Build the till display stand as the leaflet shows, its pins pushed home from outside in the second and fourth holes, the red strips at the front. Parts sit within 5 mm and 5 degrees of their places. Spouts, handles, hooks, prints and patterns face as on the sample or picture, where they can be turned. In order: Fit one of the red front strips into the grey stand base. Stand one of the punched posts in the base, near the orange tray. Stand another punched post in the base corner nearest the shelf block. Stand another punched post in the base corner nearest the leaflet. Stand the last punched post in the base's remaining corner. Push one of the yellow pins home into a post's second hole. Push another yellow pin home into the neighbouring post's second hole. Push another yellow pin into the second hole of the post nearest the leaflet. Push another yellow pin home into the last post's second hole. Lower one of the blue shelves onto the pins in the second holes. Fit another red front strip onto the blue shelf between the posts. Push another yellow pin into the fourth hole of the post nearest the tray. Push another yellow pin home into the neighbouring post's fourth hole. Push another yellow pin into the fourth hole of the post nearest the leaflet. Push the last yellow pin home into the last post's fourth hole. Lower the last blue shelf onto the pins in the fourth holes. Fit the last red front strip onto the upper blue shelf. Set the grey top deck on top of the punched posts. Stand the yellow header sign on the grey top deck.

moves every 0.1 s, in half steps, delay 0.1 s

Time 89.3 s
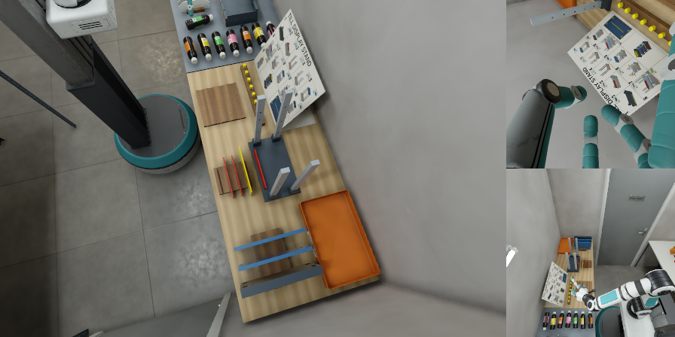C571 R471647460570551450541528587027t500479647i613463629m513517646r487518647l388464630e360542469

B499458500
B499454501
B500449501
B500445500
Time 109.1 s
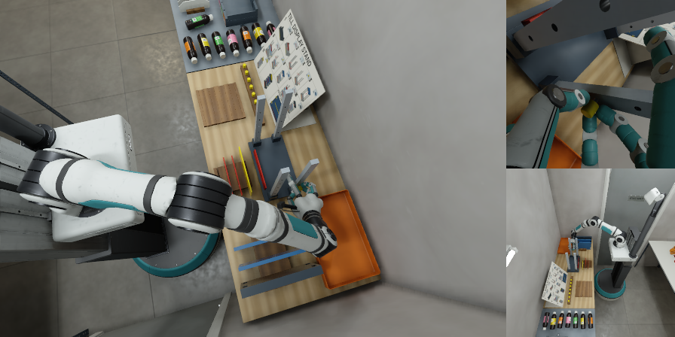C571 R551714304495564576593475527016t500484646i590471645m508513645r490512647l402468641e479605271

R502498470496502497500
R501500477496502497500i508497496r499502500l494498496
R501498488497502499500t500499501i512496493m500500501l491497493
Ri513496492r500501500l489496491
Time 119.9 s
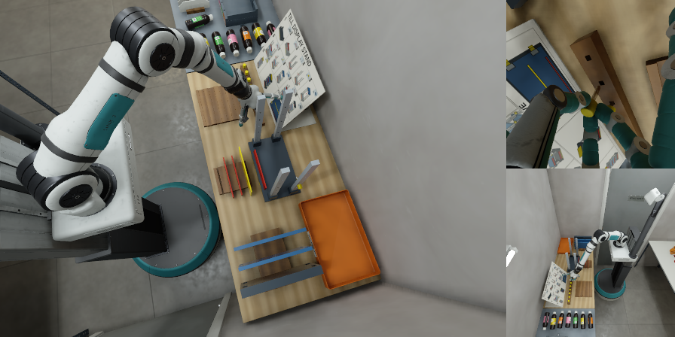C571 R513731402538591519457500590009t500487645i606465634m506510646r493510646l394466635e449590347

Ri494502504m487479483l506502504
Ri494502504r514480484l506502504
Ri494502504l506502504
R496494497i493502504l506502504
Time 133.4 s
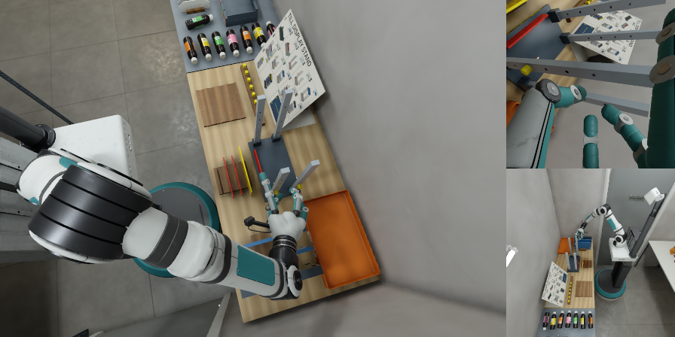C571 R532669288517547587587452509027t500478647i606466636m513518647r488517647l390465632e454568263

R550398544481484460500
R544410567480480461500
R534426591479480464500l496498496
R524442607480482465500
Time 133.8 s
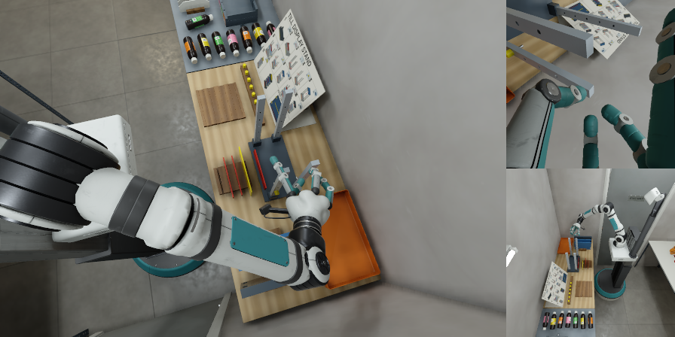C571 R544645300521554582566430529027t500478647i606466636m513518647r488517647l390465631e446558274

R515458616481482467500l497499497
R510470619480482470500l500500499
R506478621480482470500
R505484622483484471500l498499498
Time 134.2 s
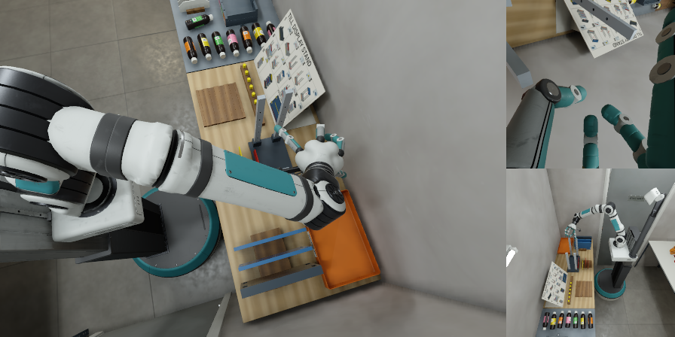C571 R548638322523560576546424546027t500478647i606466636m513518647r488517647l388464630e442554283

R501488623483484473500
R498494623484482474500l496499496
R498498623484482474500l499500499
R493504621482482473500
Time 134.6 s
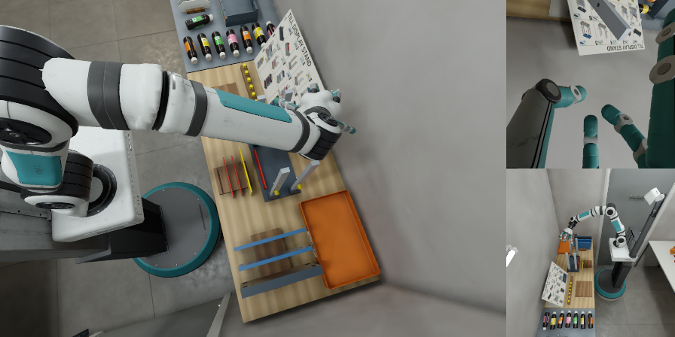C571 R549636349527565571522424561027t500478647i606466636m513518647r488517647l387463629e440553293

R486512620482480473500
R478518618480478474500
R471528612478476475500
R463538607476472476500
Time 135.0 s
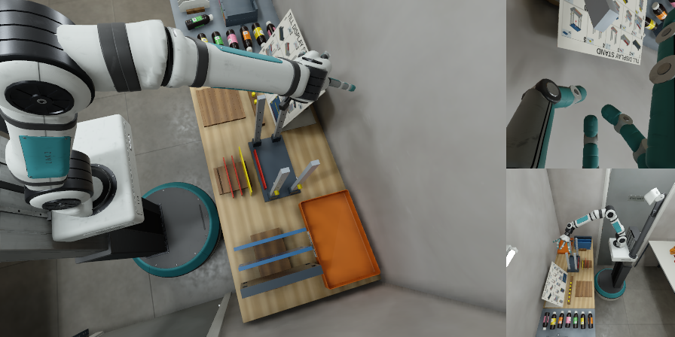C571 R547639375529570566498432573027t500478647i606466636m513518647r488517647l387463629e440554303

R455550600475470477500
R451556596473470478500
R449564588471468479500
R449572579472468481500
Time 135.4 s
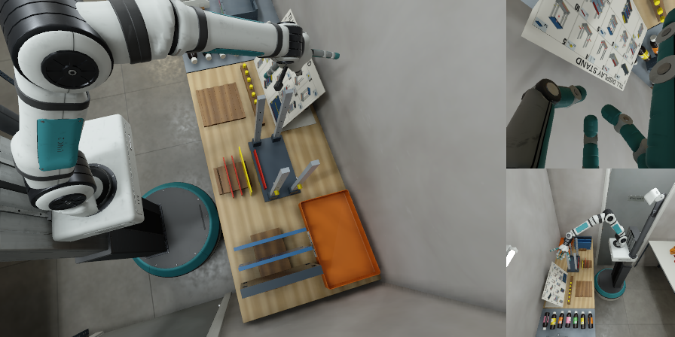C571 R536651401528578556467453582027t500478647i606466636m513518647r488517647l387463629e441559318

R451586562473468483500
R452598543476466483500
R454606524479468486500
R455612510483470489500
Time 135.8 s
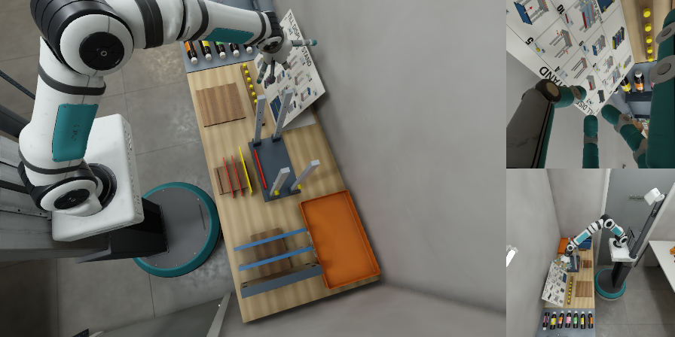C571 R527669413526584548444473578027t500478647i606466636m513518647r488517647l387463629e443565326

R459614503485470488500
R462616500486470490500
R463616499487470489500
R467616497488470490500
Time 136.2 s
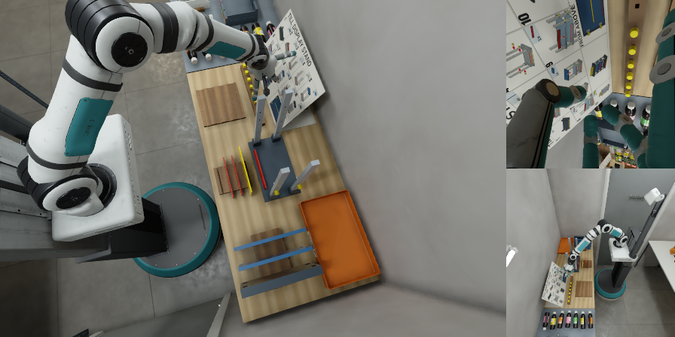C571 R518694415523588542426488566027t500478647i606466636m513518647r488517647l387463629e446574334

R470616495489472492500
R476614492490472494500
R484602490493474495500
R490578489495478496500
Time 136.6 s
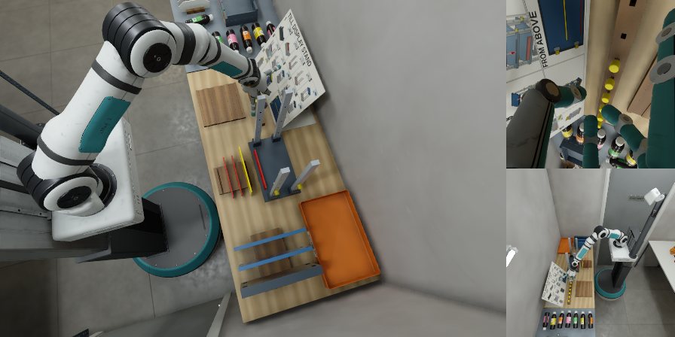C571 R512720414519590539413498548027t500478647i606466636m513518647r488517647l387463629e452587342

R494546489496486497500
R497516495
R498502496
R498498496
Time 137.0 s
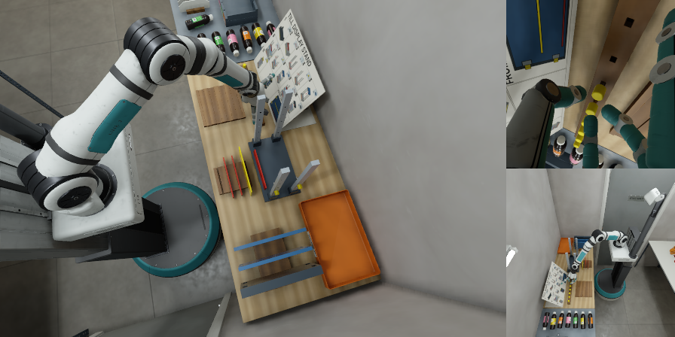C571 R511732413517591538408501538027t500478647i606466636m513518647r488517647l387463629e455595344

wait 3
R500496496
R499496494
hold
hold
